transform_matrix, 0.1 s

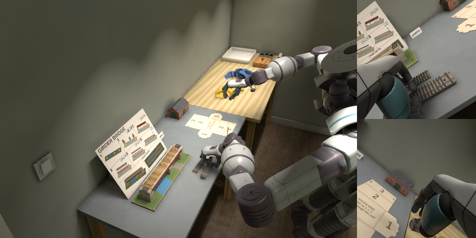R 609 -499 1023, 30 -16 -94, 94 -12 32, 14, tips 21 41 153, 30 75 154, 5 75 154. L 644 34 869, 5 -1 -100, -97 23 -5, 4, tips 24 -40 133, 27 -74 135, 9 -54 81. Camera 504 1187 1939, 22 -81 -55, -97 -25 -2
right matrix: 0.161 0.940 0.301 0.609 0.980 -0.116 -0.162 -0.499 -0.117 0.321 -0.940 1.023; gripper: 0.014; thumb: 0.021 0.041 0.153; index: 0.030 0.075 0.154; middle: 0.005 0.075 0.154
left matrix: -0.231 -0.971 0.054 0.644 -0.973 0.231 -0.006 0.034 -0.006 -0.054 -0.999 0.869; gripper: 0.004; thumb: 0.024 -0.040 0.133; index: 0.027 -0.074 0.135; middle: 0.009 -0.054 0.081

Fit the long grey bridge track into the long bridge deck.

left matrix: -0.231 -0.972 0.053 0.644 -0.973 0.231 -0.006 0.034 -0.007 -0.053 -0.999 0.880; gripper: 0.001; thumb: 0.025 -0.048 0.130; index: 0.028 -0.067 0.132; middle: 0.009 -0.055 0.079
